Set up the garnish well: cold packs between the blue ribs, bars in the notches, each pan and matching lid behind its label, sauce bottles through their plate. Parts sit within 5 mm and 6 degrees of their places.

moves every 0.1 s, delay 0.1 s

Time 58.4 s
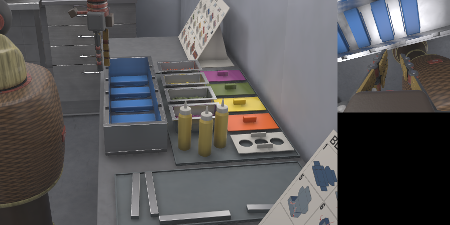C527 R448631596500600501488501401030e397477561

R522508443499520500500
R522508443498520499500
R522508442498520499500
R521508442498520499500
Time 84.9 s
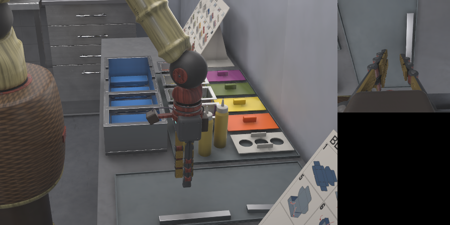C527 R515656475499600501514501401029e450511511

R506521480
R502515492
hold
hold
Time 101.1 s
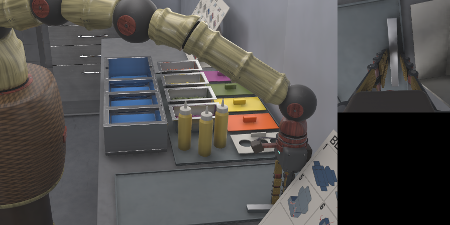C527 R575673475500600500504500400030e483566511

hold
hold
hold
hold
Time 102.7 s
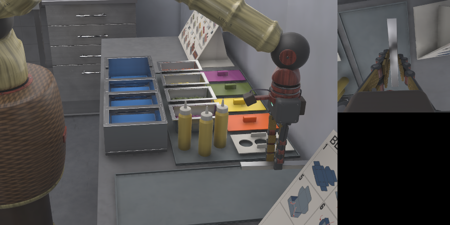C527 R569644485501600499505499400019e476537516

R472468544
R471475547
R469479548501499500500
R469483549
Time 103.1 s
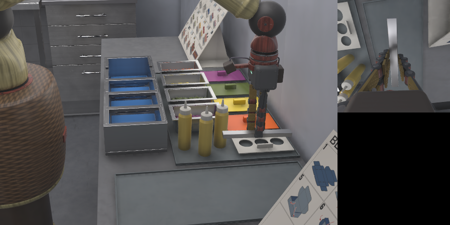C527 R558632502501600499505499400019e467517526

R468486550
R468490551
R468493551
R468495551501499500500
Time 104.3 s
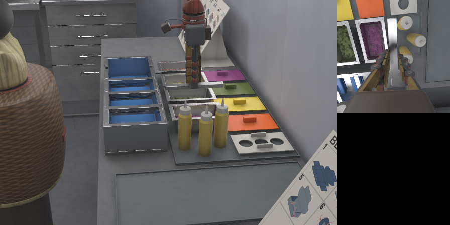C527 R520627561503600500507499400019e438491554

R469499549
R468499549
R469499549
R468500549501499500500
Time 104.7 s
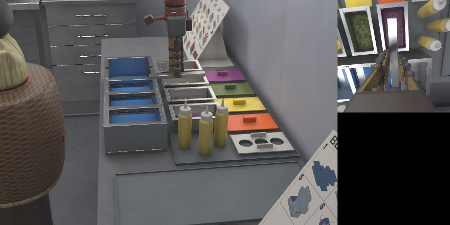C527 R508628581503600499508499400019e430487561

R469499549
R468500548
R468500548501500500500
R468501549
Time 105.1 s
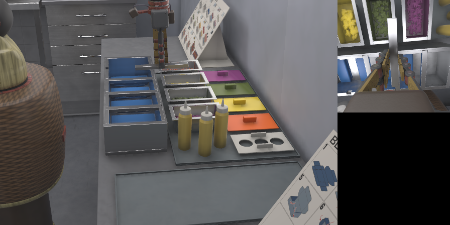C527 R495628601504600499509499400019e424486569

R469501549501499500500
R469502549
R469504549502499500500
R469505549
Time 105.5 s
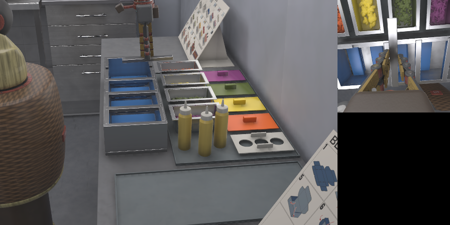C527 R483630620505600499509499400019e419485577

R468507549
R469510547
R471514545501499500500
R477517536
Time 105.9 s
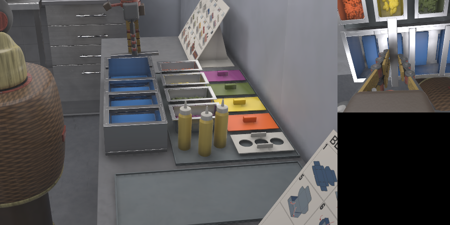C527 R470634640505600500510499400019e416488586

R484520524
R492518513
R496514504
R499508500
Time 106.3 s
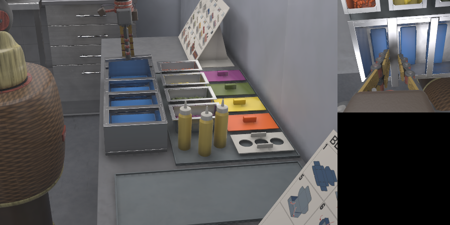C527 R464642649505600500511499401019e416492594

R499505499
R499503499
hold
hold
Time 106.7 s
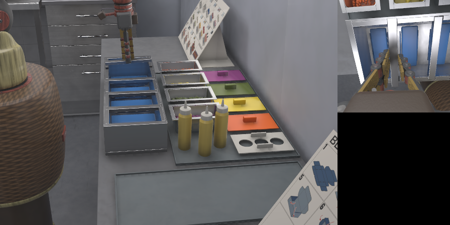C527 R464644649505600500511500401019e417494596

hold
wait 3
R500498497
R500498496
hold
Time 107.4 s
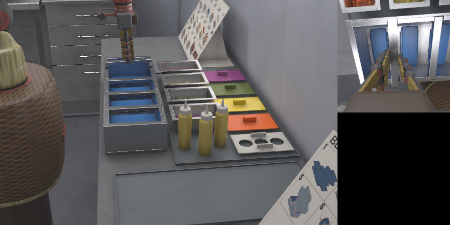C527 R464644649505600500511500401019e418494596

hold
hold
R499499499
R499501500500499500500
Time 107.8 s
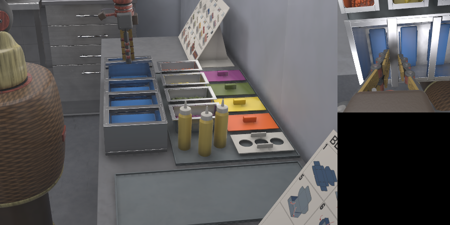C527 R465644648505600500511500401019e418494596

R499503500500498500500
R499504500
R499504499
R499504498
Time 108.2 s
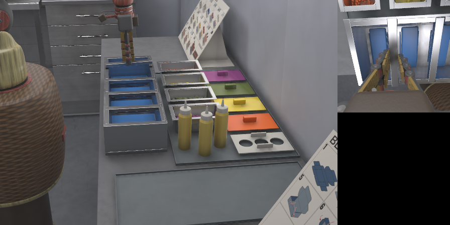C527 R465646649505600500512500401019e418495597

R498504498
R498504498
R498505499500500500500
R499506499500500501500
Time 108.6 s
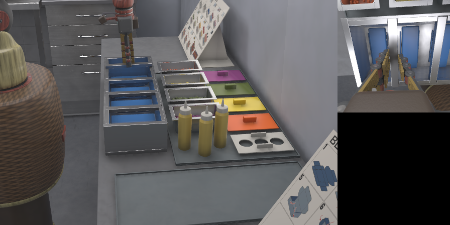C527 R465648648504600501512500401020e419496597

R499506499500499502500
R500506499500499503500
hold
R498498499500500499500
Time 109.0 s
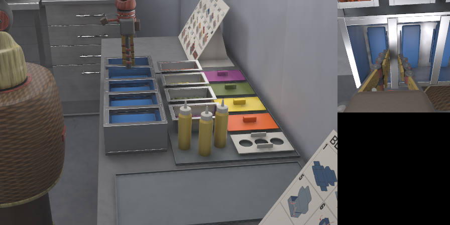C527 R465650649501600500513500401019e421498599

hold
hold
hold
hold
hold
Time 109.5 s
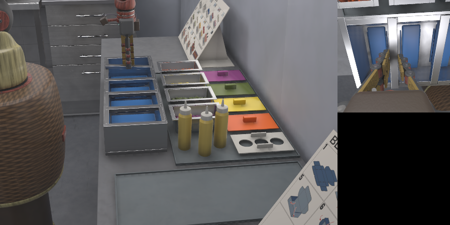C527 R464650649501600500512500401019e421497599

R499498498500499498500
R500498497
R500498497
hold
R500499498500500499500
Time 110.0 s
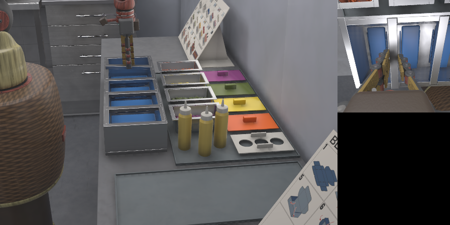C527 R465650648503600500513500401019e421497598

R499500499500500498500
R499500499501500498500
R498500499501500497500
R499500499501500497500
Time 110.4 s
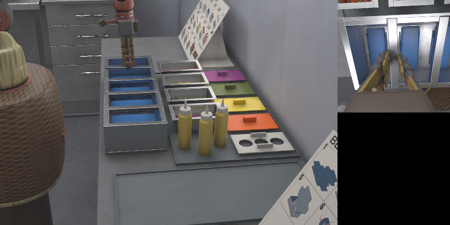C527 R465651648505600500513500401019e420497598

R498501499500500497500
R499501499500500497500
hold
hold
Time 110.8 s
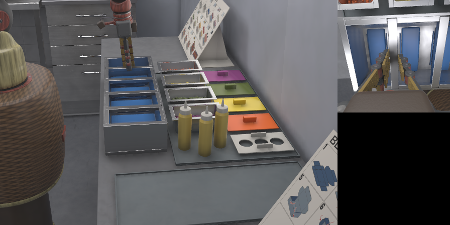C527 R465652648509600501513500401019e419497599

hold
hold
R499498499500500500540
R499498499500500500540
R499497499500500499540
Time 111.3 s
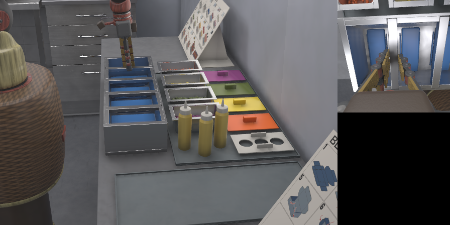C527 R465652648509600501513500401019e419497599

R499497498500500499540
R499496499500500500540
R499494498500500500540
R499484499500500500540
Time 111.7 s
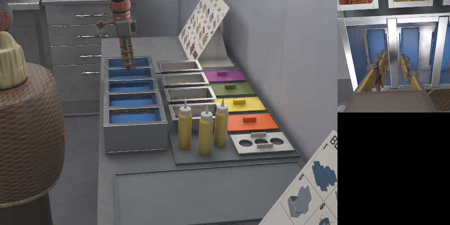C527 R465651648509600501513500401035e419497598

R501474497500500500540
R511469490501500500540
R523473480500500501540
R537481472500500502540
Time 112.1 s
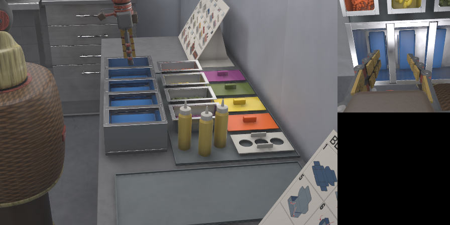C527 R467642646509600501513500401070e416493594

R546489468499500502540
R549496465499500502535
R549499465
R548502464499500501500
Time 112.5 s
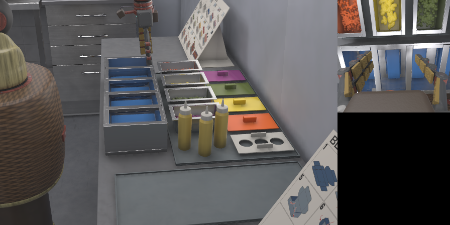C527 R486638634505600501513500401105e424492587

R548502464
R548505464499500501500
R547508465
R545513468499500501500
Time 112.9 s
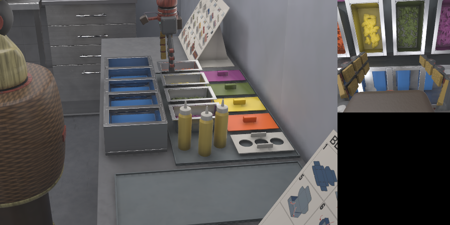C527 R506640620503600501513500401118e436496583

R539517472
R527519480
R514518488500500500500
R504510495
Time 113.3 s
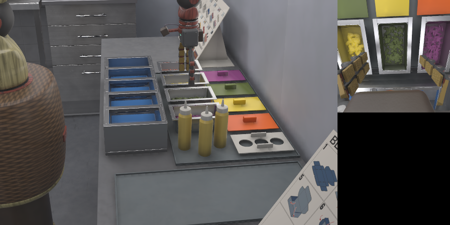C527 R520648610501600500513500401118e448504580

R500503498
hold
hold
hold
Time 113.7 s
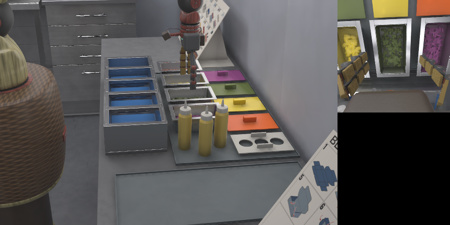C527 R521650610501600500513500401118e450506580

R501507502
R501516504
R500524504
R500524501
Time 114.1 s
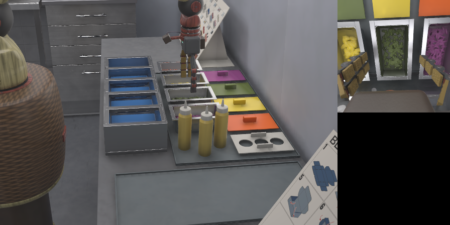C527 R521654611501600500513500401118e452509581

R499519499500500500500
R499513498
hold
R498501499
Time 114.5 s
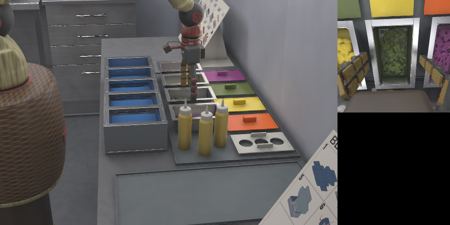C527 R522662611501600500513500401118e455514583

hold
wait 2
R499498499500500500478
hold
hold
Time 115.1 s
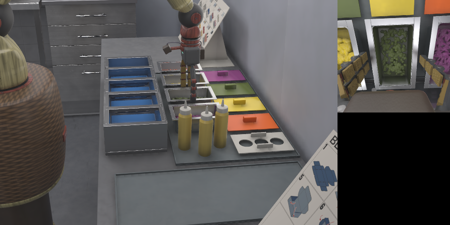C527 R521663611501600500513500401118e455514583

hold
hold
hold
hold
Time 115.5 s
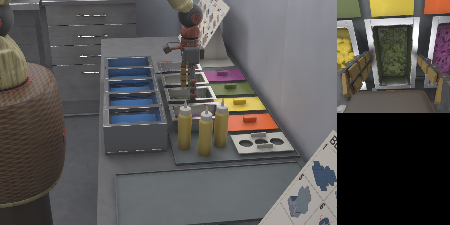C527 R521662611501600500513500401108e455514583

hold
hold
hold
R499486499
R499472499
